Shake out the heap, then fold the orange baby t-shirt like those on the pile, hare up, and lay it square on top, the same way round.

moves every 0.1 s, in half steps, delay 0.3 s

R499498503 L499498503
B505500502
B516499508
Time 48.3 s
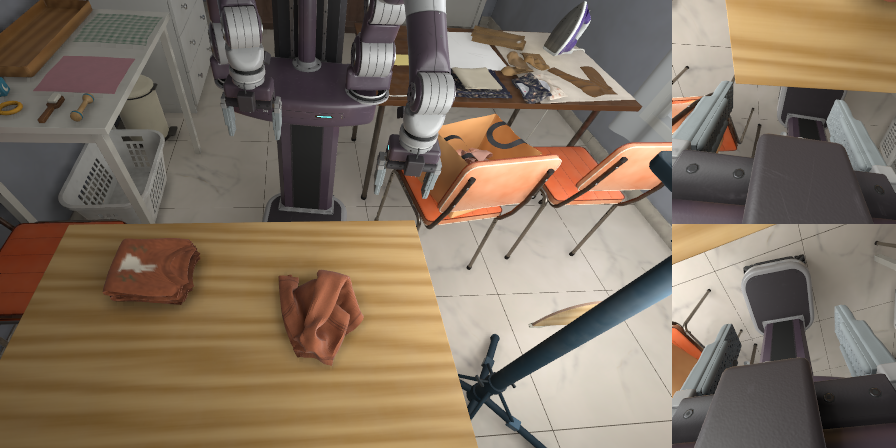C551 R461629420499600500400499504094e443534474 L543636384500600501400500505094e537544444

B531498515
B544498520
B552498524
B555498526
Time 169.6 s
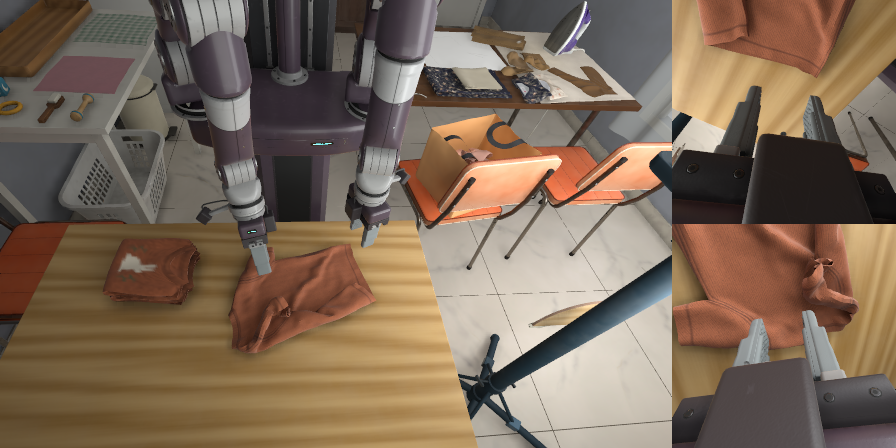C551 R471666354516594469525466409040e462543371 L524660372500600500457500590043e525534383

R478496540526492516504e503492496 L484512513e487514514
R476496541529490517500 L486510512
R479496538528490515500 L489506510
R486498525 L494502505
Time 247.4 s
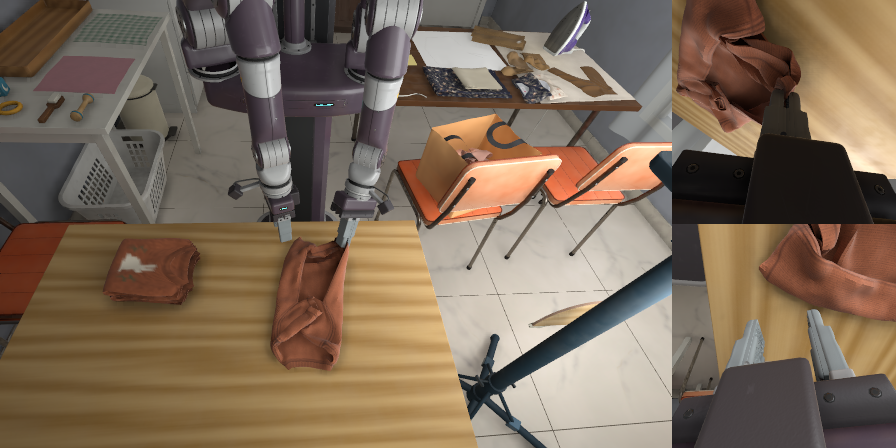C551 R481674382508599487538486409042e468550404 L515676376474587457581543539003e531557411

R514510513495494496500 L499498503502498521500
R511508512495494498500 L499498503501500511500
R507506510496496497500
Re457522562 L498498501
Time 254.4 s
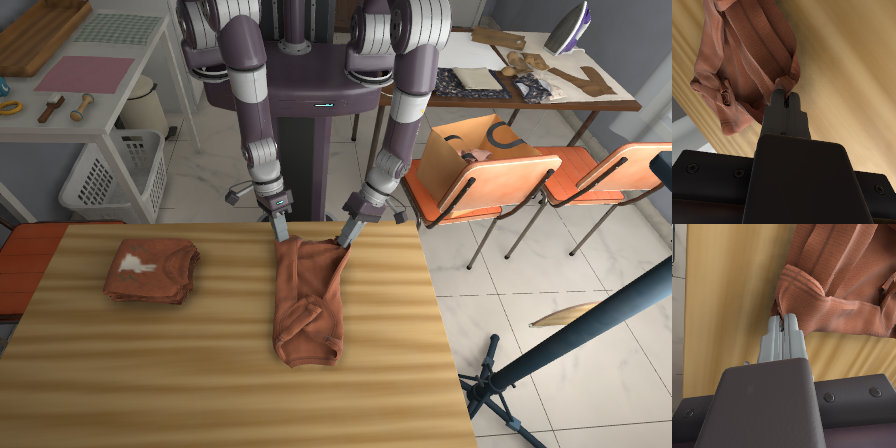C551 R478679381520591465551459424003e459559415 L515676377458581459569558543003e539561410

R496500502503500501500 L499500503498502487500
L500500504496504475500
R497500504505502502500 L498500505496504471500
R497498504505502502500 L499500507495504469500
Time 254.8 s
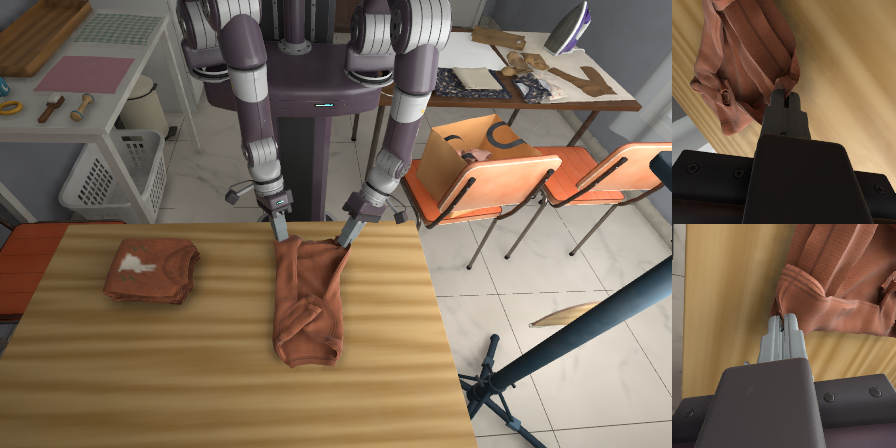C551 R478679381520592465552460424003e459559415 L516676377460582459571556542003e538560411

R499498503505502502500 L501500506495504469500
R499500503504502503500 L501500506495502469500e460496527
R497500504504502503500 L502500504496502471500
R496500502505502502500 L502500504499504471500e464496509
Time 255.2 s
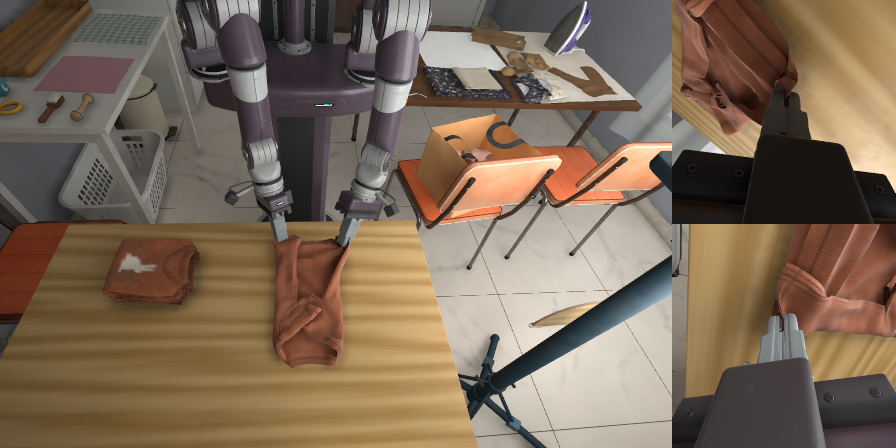C551 R478679381518593468551463422003e459558415 L516677378478587457583540538003e529558417

R496500502505502502500e498498496 L503500505508504480500e476492488
R497500504505502502500 L502504508520500490500
R499500503504502503500 L503504505524500494500
R497500504505502504500 L503504505525500496500
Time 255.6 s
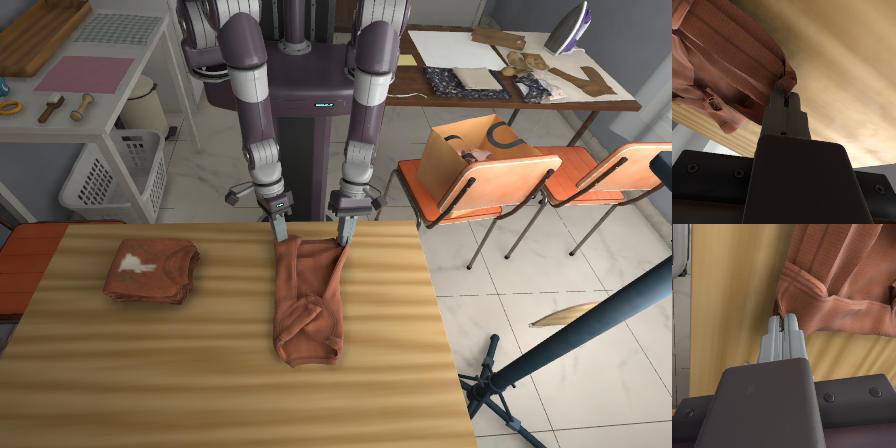C551 R478679381516595472550467420003e459558414 L516677379494591459591522536003e523557418

R497498504506502504500 L505502506525500496500
R497498504505502502500 L505502506525500496500
R498500501504502503500 L505504506527500495500
R498500501504502503500 L505504506527500495500
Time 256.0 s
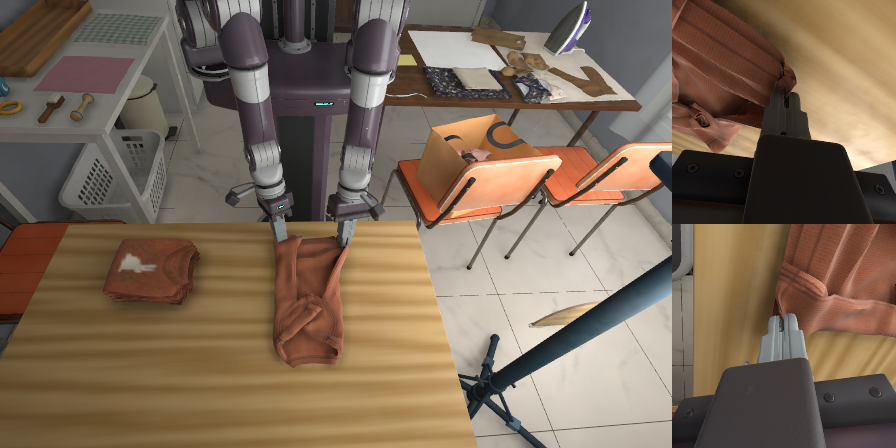C551 R478679382514596475550471418003e459558414 L517678380496597475591514539003e522556415

R498500501505502502500 L505500506525500496500
R496498502505502502500 L504500507523500497500
L502500504514500497500
L501498502
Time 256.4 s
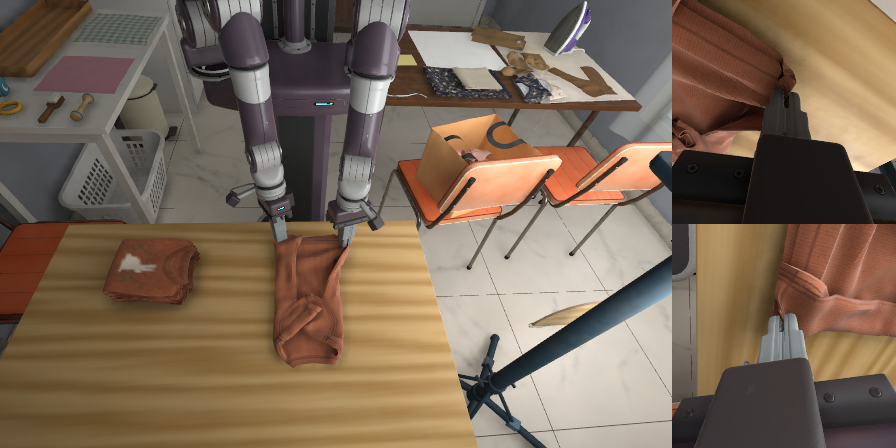C551 R478679382513597478549474417003e460558413 L517679381499600493591504540003e522557410

hold
hold
hold
hold
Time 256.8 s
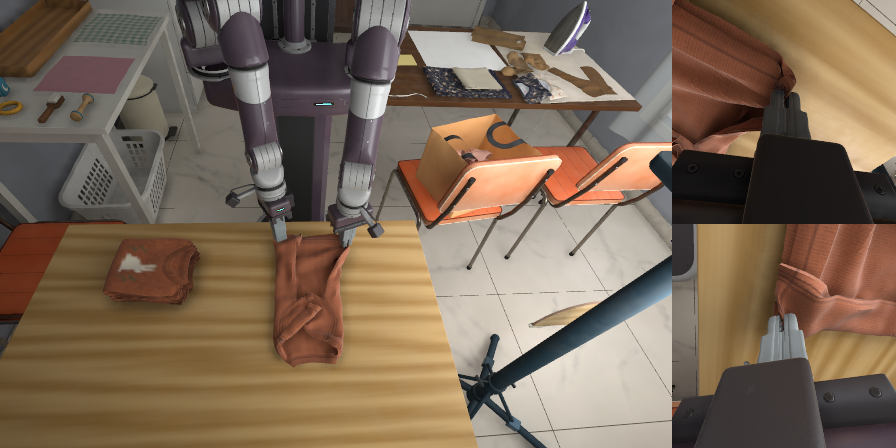C551 R477679382512597479549476416003e460558413 L517679381500600500591500541003e522558409

hold
R499504503 L499502503
R500510504499502498500 L500504504500502500500
R498514505e506510490 L500506504500504500500
R497516504497502499500e508512489 L500506504499504498500
R497516504497504499500e507514492 L499506503499504498500
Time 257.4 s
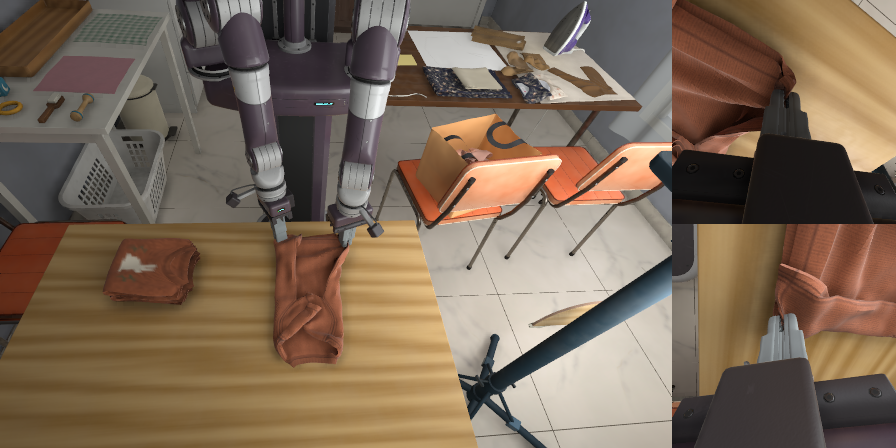C551 R478681382513597479548475416003e460559413 L517680381500600500592500540003e522558409

R498514505e505514493 L499506503500504500500
R498512505499502498500 L499504503500504500500
R499510503499502498500 L500504504
R497506504497502499500
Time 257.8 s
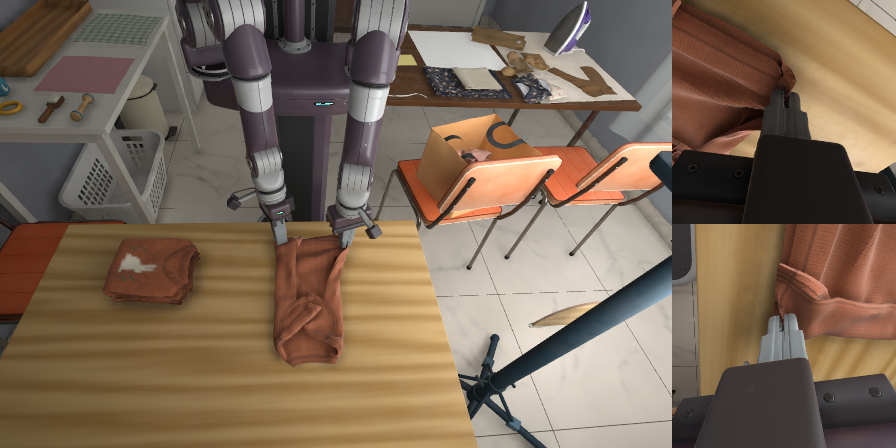C551 R478684383513596477546474415003e461561411 L517682382500600500593501537003e521559408

hold
hold
hold
R499498503502500499510
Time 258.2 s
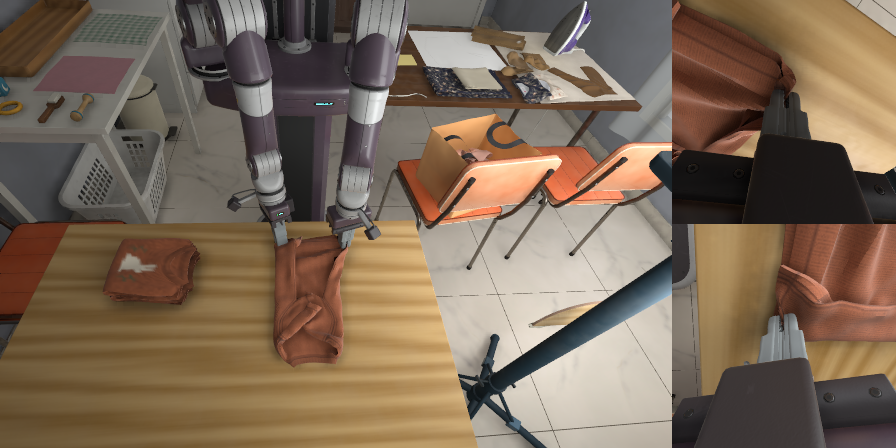C551 R478685383514596476545472415003e462563411 L517682382499600500593501536003e521560408

R497496504502500499521
R496496506
R498492505500502500504
R496484506503504501500 L498498501500502500500
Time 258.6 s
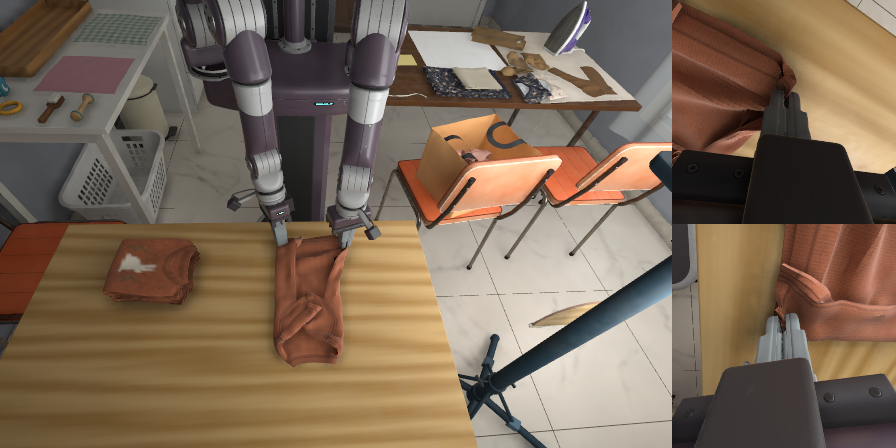C551 R477685383514596476545472415024e461563411 L517682382500600500593501536003e521560408

R495476507505506502503
R492466506505508502500
R490460507505510502503
R488458506505510502500
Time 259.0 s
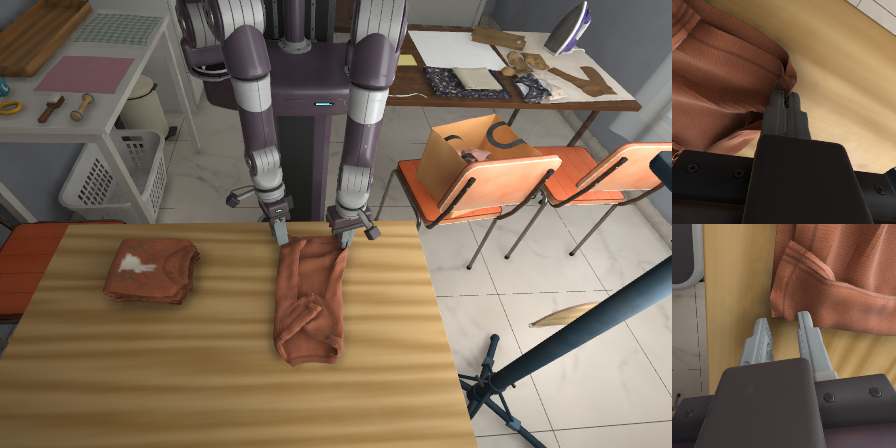C551 R476682384513597478543474413031e461559412 L517682382500600500593501536003e521560408

R484462504506510504500
R475466499506512504500 L496492502
R463470494505514502503 L492486502
R445474490504514503500 L487486502
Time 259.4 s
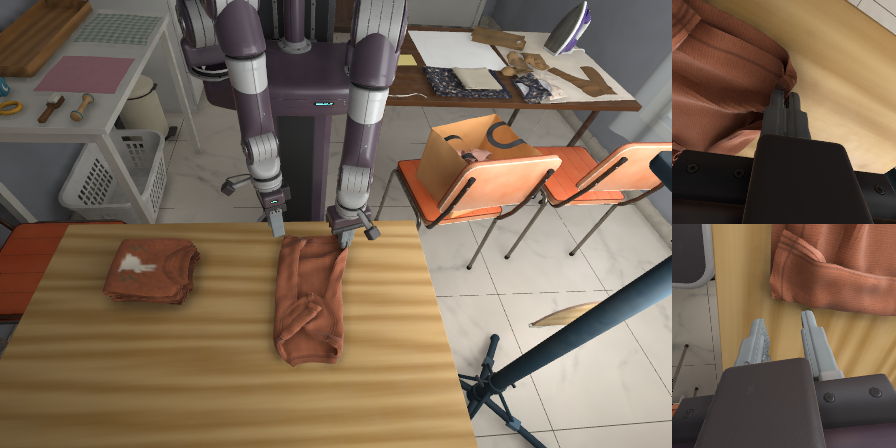C551 R474674385510598481537478410034e458551414 L517682382499600500593501536003e521560408

R433476487504514503500 L485488501502502499500
R428478483505516504500 L487488500
R427480481505516504503 L487490500500502500500
R435484483504516503500 L485494501499502498500
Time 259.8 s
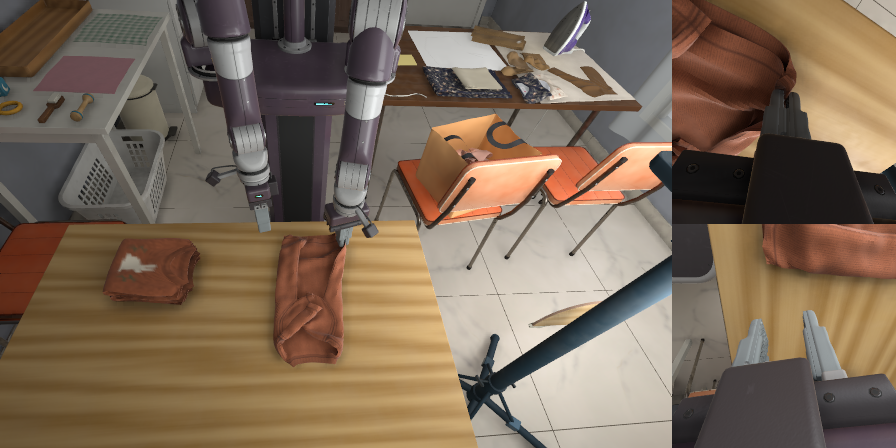C551 R464668383507598483528482406037e452546414 L515680382500600500594500535003e520558409

R449488488504514503500 L483496502500502496500
R470492493503508501500 L482498500502504490500
Re503484449 L482498500501504488500
Re509484451 L480498501503504487500
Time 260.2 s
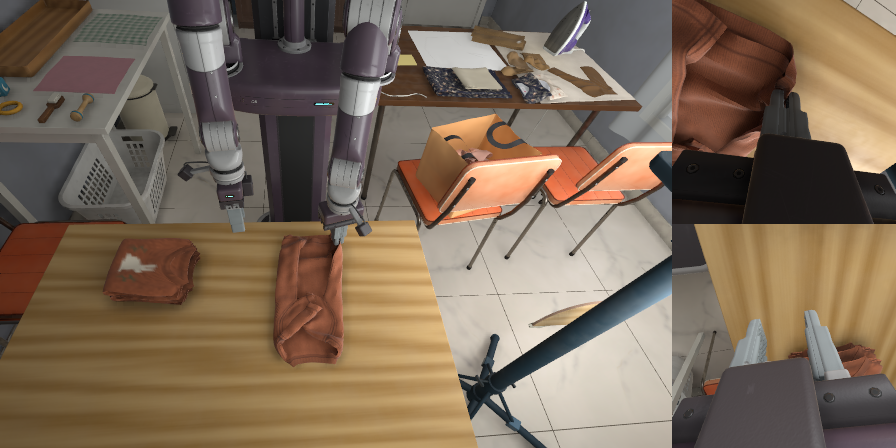C551 R451665380503599486517486403040e444543412 L511679382501600500594499534003e517557409

Re510484450 L479498499502504486500
Re510484450 L479500499502504486500
Re510484450 L479502499502504486500
Re510484450 L479508499501506484500
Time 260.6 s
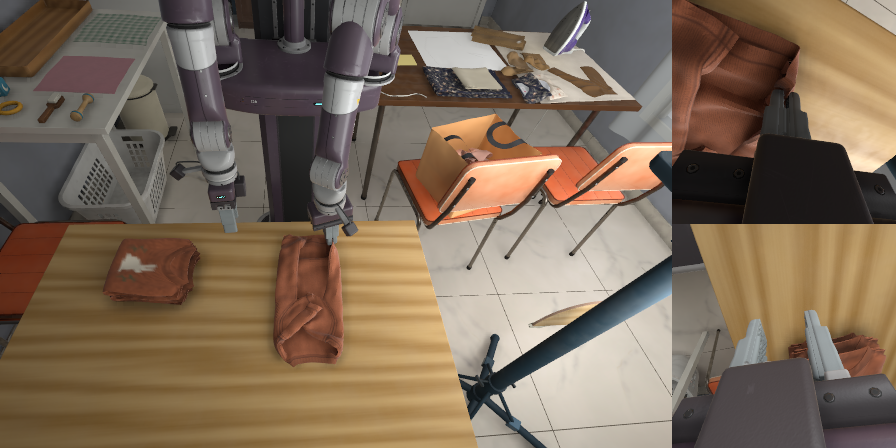C551 R450664380503599486516486402040e443543412 L507679381511599501595489531003e511559410

Re510484450 L480512501501506484500
Re510484450 L480516501503506483500
Re510484450 L480518501503506483500
Re510484450 L488510499501504488500
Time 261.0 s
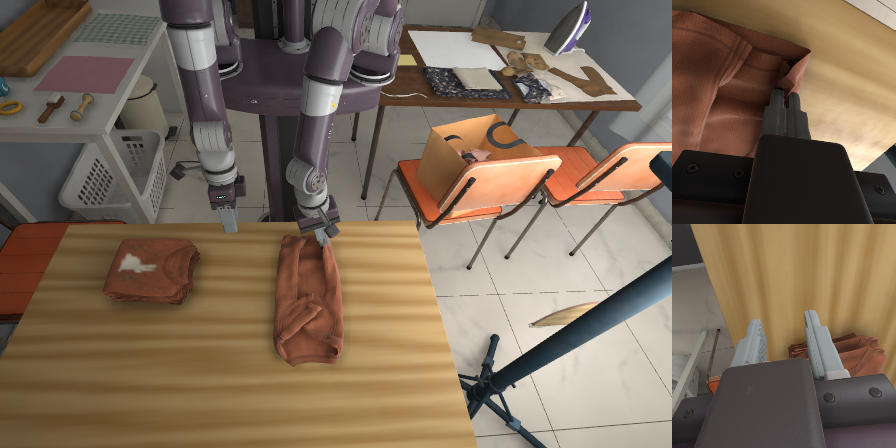C551 R449664380503599486516486402040e443543412 L503680381523597502594478527003e504563410

Re510484450 L496502502
R501498502e510484450
Re510484450
Re510484450
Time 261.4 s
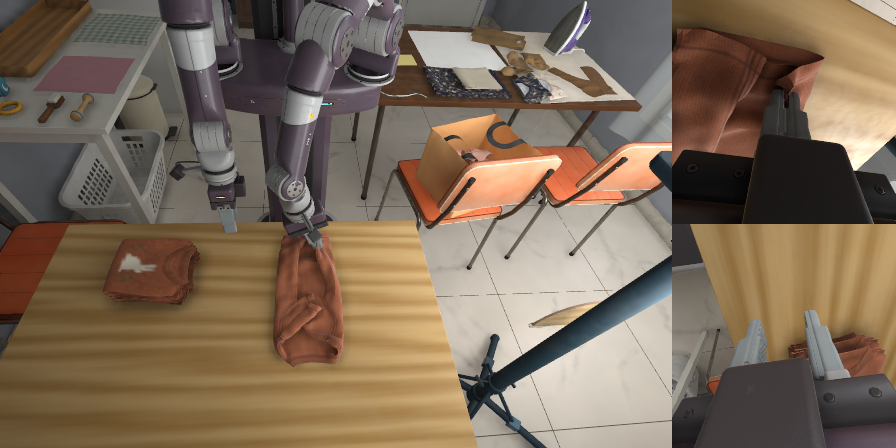C551 R449664380503599486516486402040e443543412 L500683381531595502592470524003e499568410

Re510484450
Re510484450
Re510484450 L503500501
Re510484450
Re510484450
Re510484450
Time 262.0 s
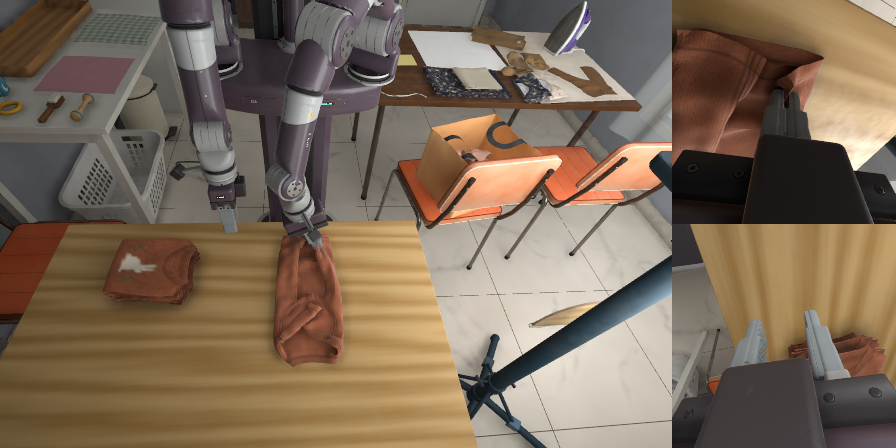C551 R449664380503599486516486402040e443543412 L500683381531595502592470524003e499568410

Re510484450
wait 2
L507496501500500500510
L513494503501500502523
L515492503
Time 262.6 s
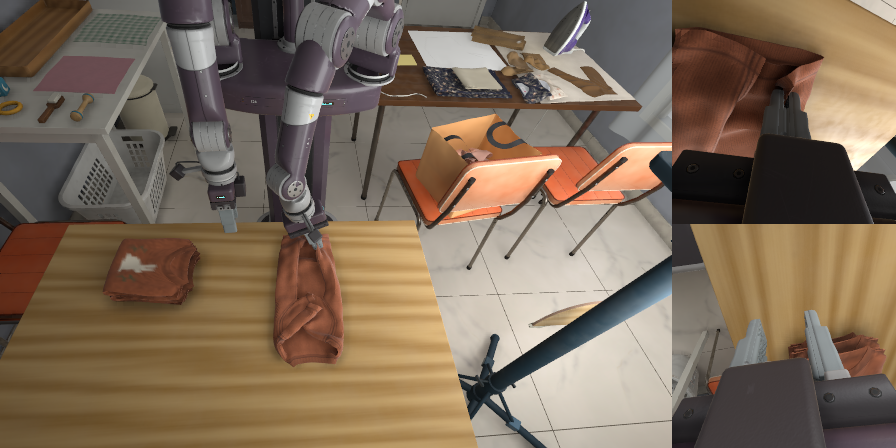C551 R449664379503599486516486402040e443543412 L500683381531595502592470524003e500568410

L513490503499500503503
L506482504496490506500
L501472506495478512500
L498460505491472513500
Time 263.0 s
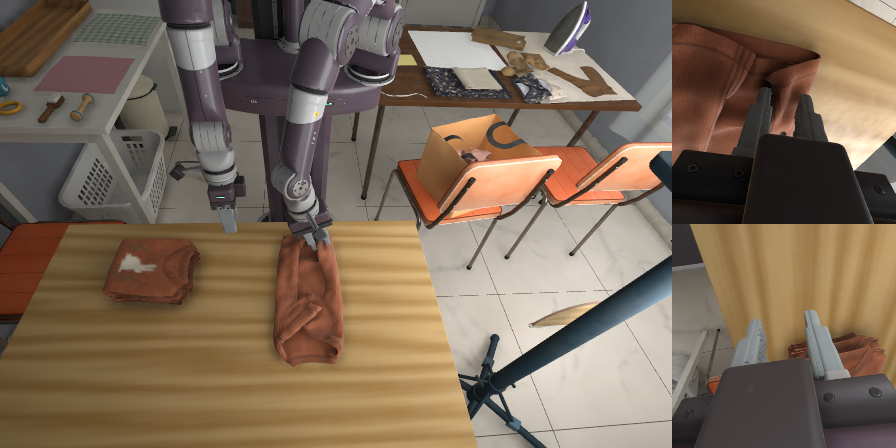C551 R449664379503599486516486402040e443543412 L503682381529596502593471524029e502566410

L498456505493472513505
L496462506494474514500
R504498503 L496472506494472514500
R512502505498496501500 L499486507493472513500
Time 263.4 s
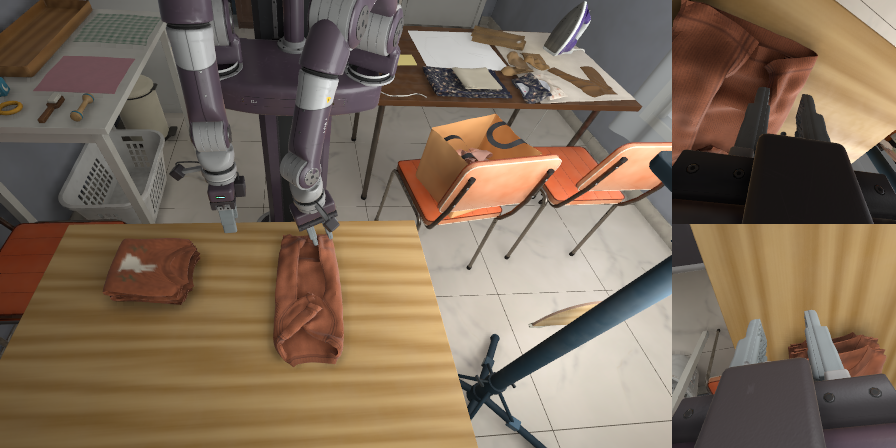C551 R449664380503599486516486402040e443543412 L503674382520598501589481542034e506558413

R522506509498492501503 L500496509492472511504
R532508511497490499500 L504500512491472509500
R538510512496488497500e519514515 L505502513491472509500e506496504
R541512515496488497500 L505502515492472511500
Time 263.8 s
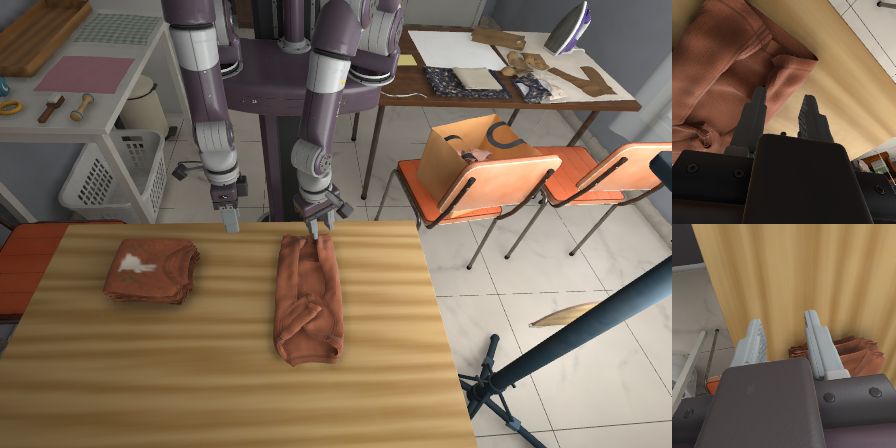C551 R453666380503599486520485403043e445543412 L502671383510600498578493562038e509553415

R546512515496488497500 L508502516490470512503
R548510514496488497500 L510502515490472512500
R548512516496488497500 L510504515492472511500
R547512517496490497500 L507504514491472509500
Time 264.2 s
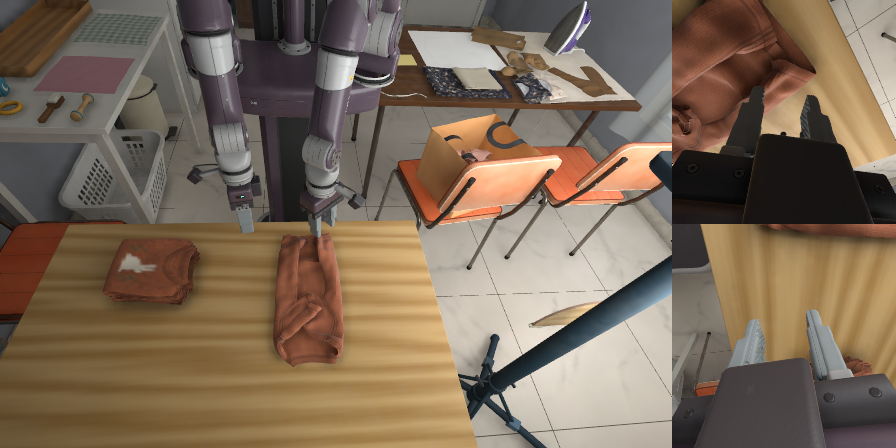C551 R461668383506598483528482406043e449546414 L504672386503600493563504578041e512551417

R544512516496490497503 L507504514489472510503
R540510513496488497500 L507502514489472510500
R538508512496488497500 L509502513491472509500
R532506511497488499500 L505502509492472511500
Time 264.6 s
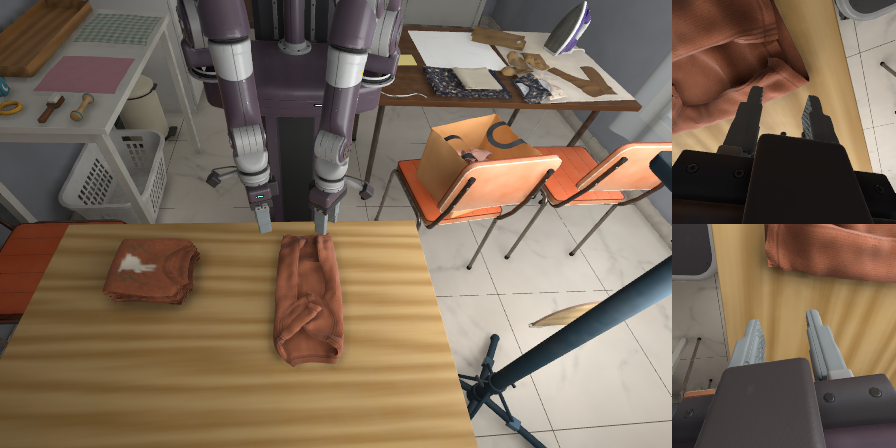C551 R469671385509598482534480408046e455549415 L505673388498599487547513587044e515551420

R525504510497490499500 L504502507492472511500
R514502506499494498500 L502500504494482505500
L501498502496494502503
hold
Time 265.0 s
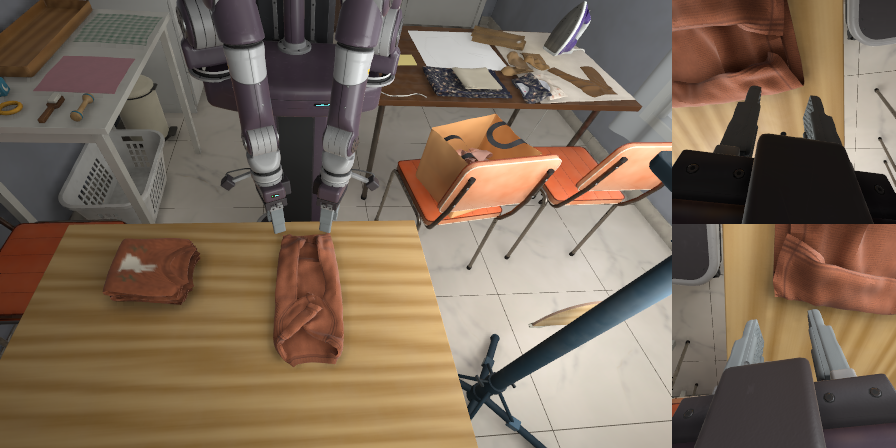C551 R476673387511598481542478412046e459551417 L507673390494598480526521594044e517551423

R501498502
hold
hold
hold
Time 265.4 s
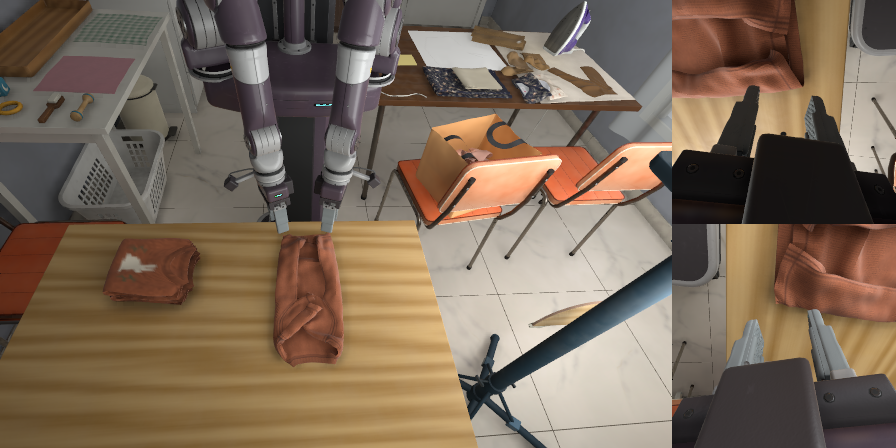C551 R477673387512597481542478412046e458552418 L507673390493597478523523595047e518552426

R503508501502508499500 L496508502503494501500
R505516497504514498500 L494518501505488502500
R508522494506518499500 L493524499505486502500
R508524494506518499500e520520469 L492526497505486502500
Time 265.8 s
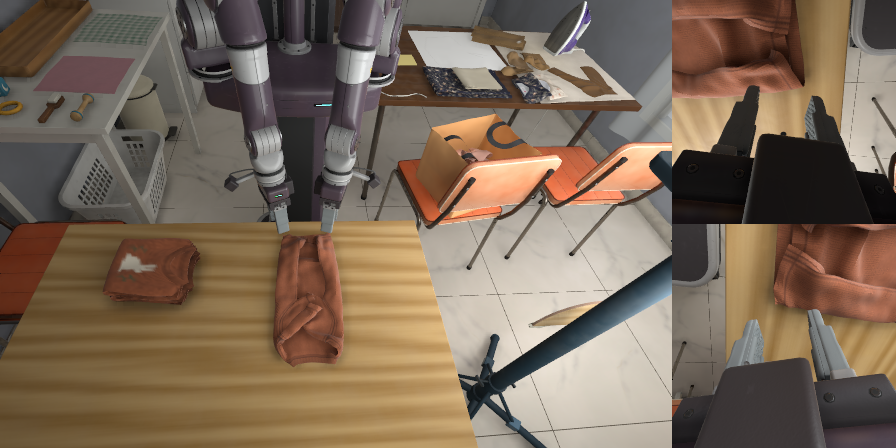C551 R477674387511598481540478411046e459552417 L506674390494597479521522595047e517552425

R507526496506518499500 L494526501505484502500
R505524497506518499500e516520478 L496526500504486503500e492522479
R503520501e512518483 L496522502503492501500
R501518502e508516485 L497518504
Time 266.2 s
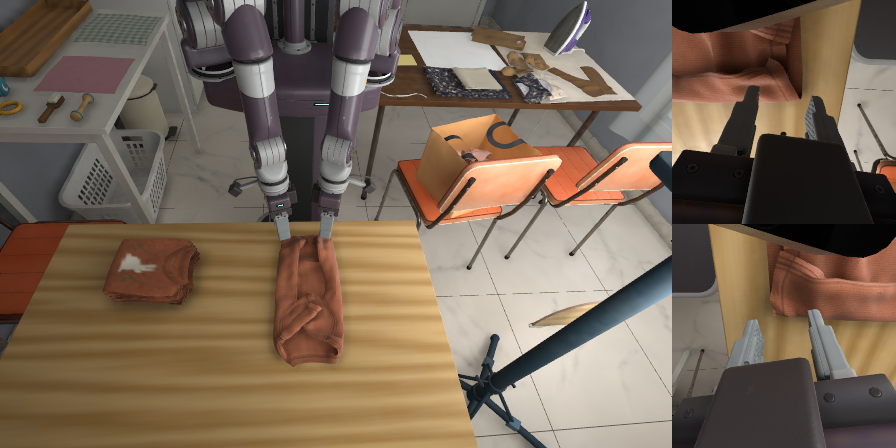C551 R479679386510598485528482406046e462557413 L505680389495598483510518598047e515557421

R499518503 L499518503
R499516503 L499516503
R499514503e507512487 L498514501
R500510500e508508485 L498510501e501512502
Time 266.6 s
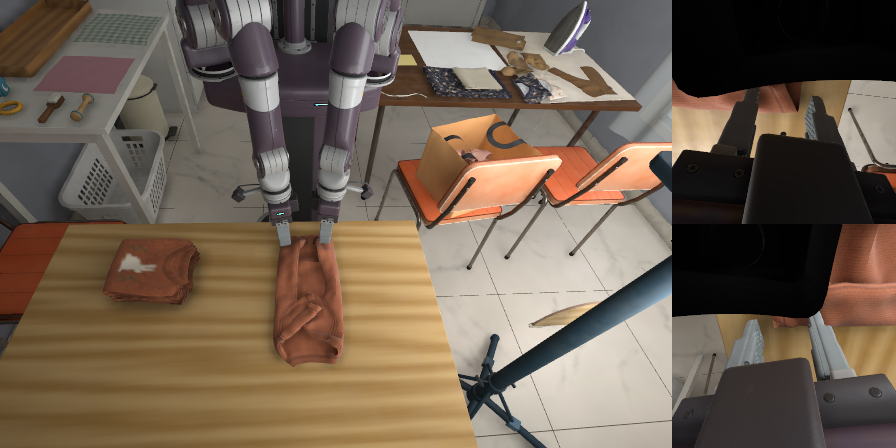C551 R479684386509599486524484404046e464560410 L505685390495599484507517598047e515561419

R500506500 Le502506504
L501500502
hold
hold
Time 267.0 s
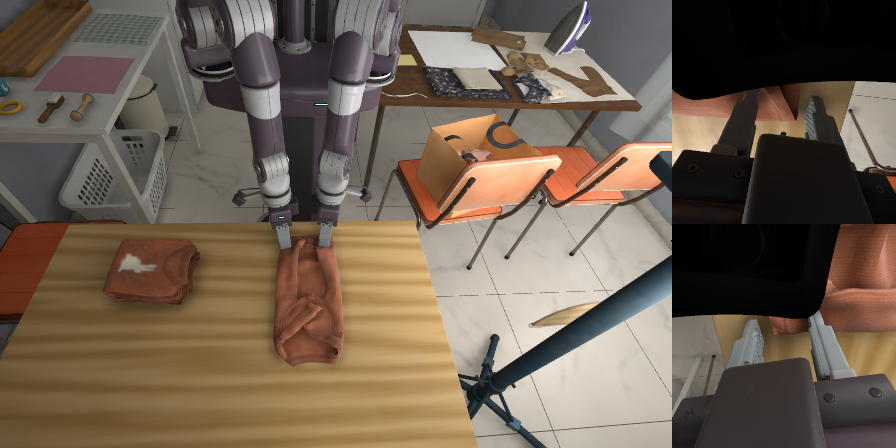C551 R479686386509599486524484404046e465562407 L505687390495599484507517598047e514564419

R500504500500500500495 L500504500502500499493
R499504498501500502489 L499506498502500499488
R502504495 L499504494e497502486
R502502495496500497494 L500502496496500502493
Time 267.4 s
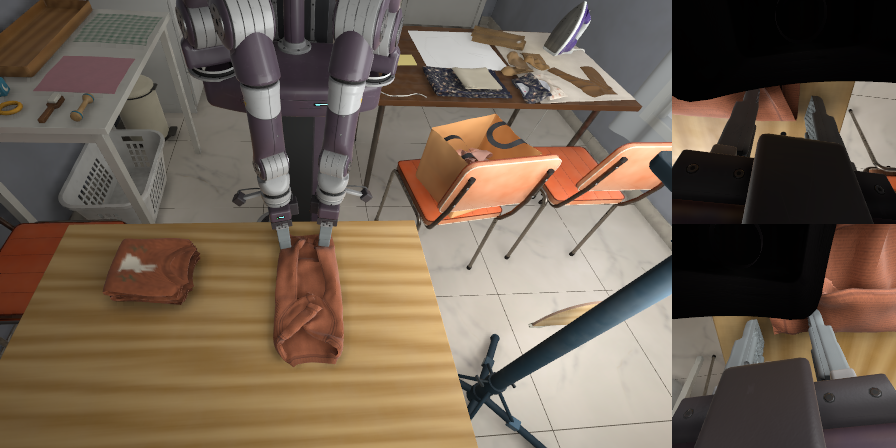C551 R479686386509599486524485404035e465562407 L505687389495599485507516599035e514564419

R501502493493500495500 L501502493492500502500
R500500496494500496493 L500502496492500502494
R501502493491500496500 L501502493492500502500
R500500496491500496494 L502502495490500503494
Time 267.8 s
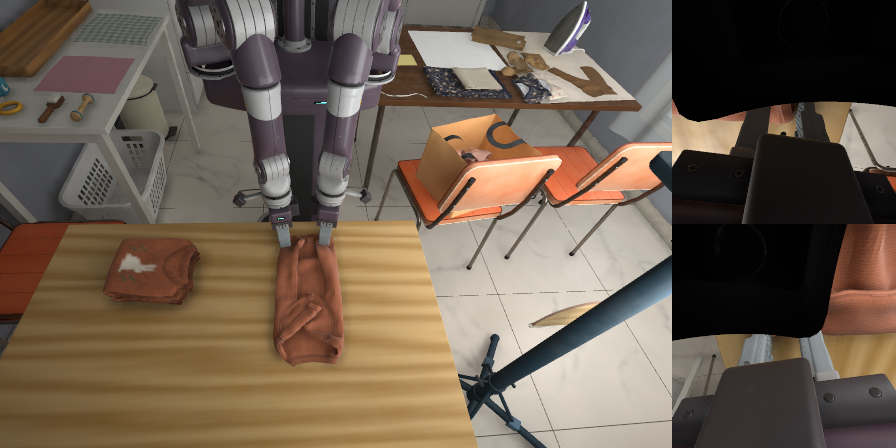C551 R479686385510598484523482404022e465563407 L504687389494598482506518598022e514564417

R501500493488500495500 L501502493488500504500
R499500494487500493495 L502500495487500505495
R501500493487500493500 L501502493486500503500
R501500493490500494496 L500502496487500502496
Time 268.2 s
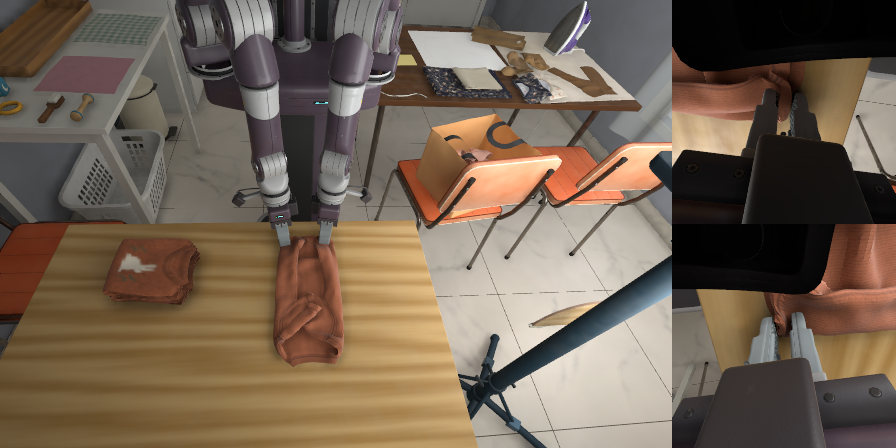C551 R479686384513597479523477405017e465563408 L504687388492597477506524597016e514564418

R500502496 L501504493
R501502497
R501502497500500500495 L502504495
hold
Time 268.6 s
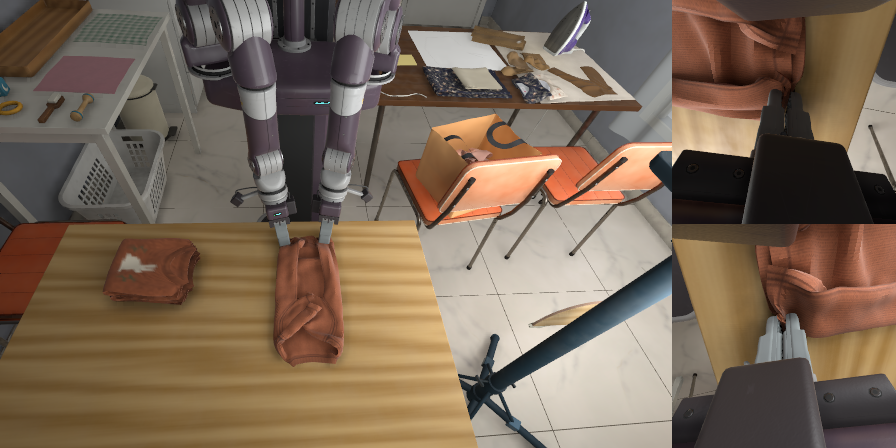C551 R480686383517595472521469407006e464564408 L504687387490595469505531595007e515565420

hold
hold
R500502500
hold
hold
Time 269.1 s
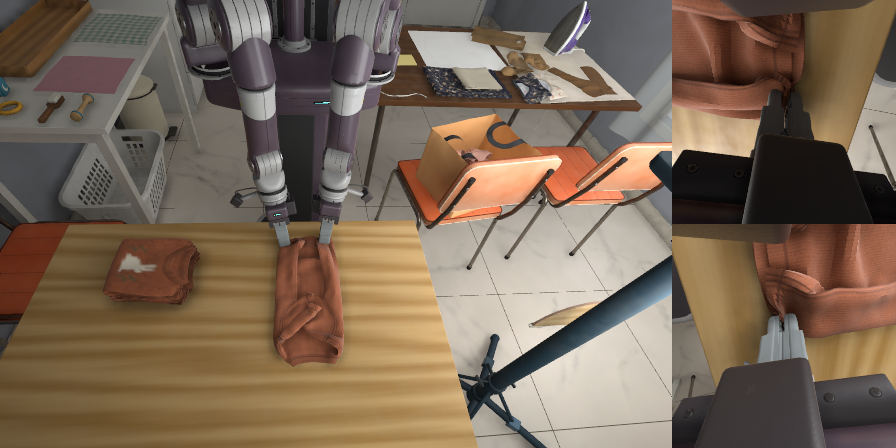C551 R480687383517594472521469407003e464564408 L504687387491595469505531595007e515565419

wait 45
R500492500503502501500 L502494495500500500500
R500482500505504502500 L501484493504498498500
R500474500506506504500 L501474497506496499500
R500470500505508502500 L500468500504496500495
R499468503505506502500 L501468502504496500500
R499468503507506501500 L502468499506494499500
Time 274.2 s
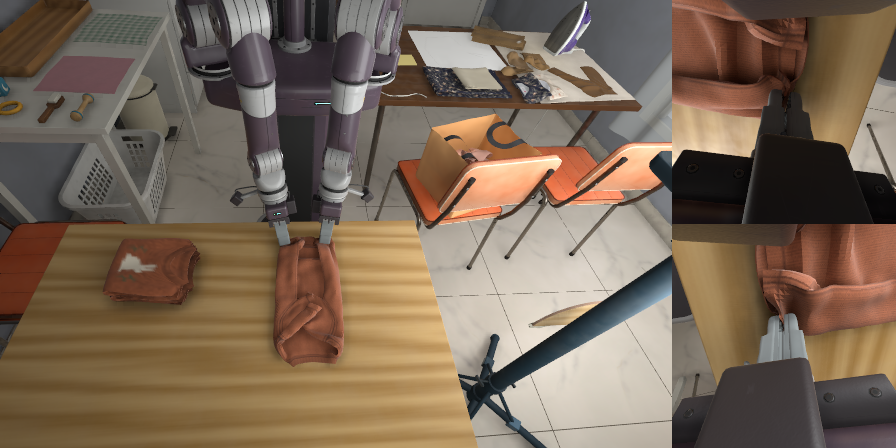C551 R480683382516595474519472406003e464561409 L504684386491595472504529596006e515562420

R500474500507508501500 L501474497506494499500
R498482501505508502500 L500480500506496499500
R500488500504504503500 L500488500
hold
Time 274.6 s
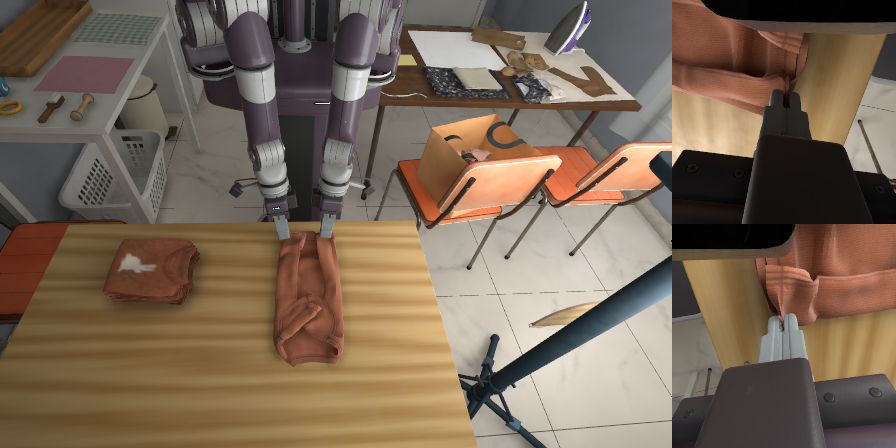C551 R479677382513597478513477404003e463555410 L505678386493597475500525597004e516556421

hold
hold
hold
hold
